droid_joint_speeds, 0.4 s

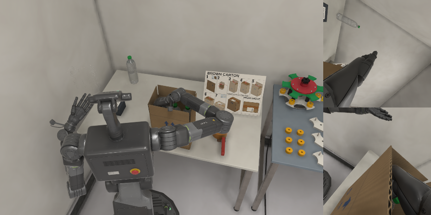R joints 56 66 -61 117 96 -52 -27, 394 -184 1003, 5 12 -99, 37 92 14, 16, tips 14 32 124, 23 67 125, 6 59 125, -10 43 56, -22 42 51. L joints -12 12 25 130 123 -44 76, 347 252 1219, 12 -48 87, -92 27 27, 29, tips 56 -104 74, 26 -141 100, 4 -154 102, -18 -145 97, -40 -123 85. Torso joints 362. Base. Camera -718 -228 2228, 69 2 -73, -6 -100 -7

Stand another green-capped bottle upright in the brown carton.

[-0.02, 0.00, -0.01, -0.01, -0.01, 0.02, -0.01, 0.85, -0.006, -0.047, 0.015, 0.004, 0.036, 0.011, 0.000, 0.009, 0.005, 0.000, 0.000, 0.000, 0.000, 0.000, 0.000, 0.00, 0.00, 0.00, 0.00, 0.00, 0.00, 0.00, 0.71, 0.000, 0.000, 0.000, 0.000, 0.000, 0.000, 0.000, 0.000, 0.000, 0.000, 0.000, 0.000, 0.000, 0.000, 0.000, 0.000, 0.000, 0.000, 0.000]
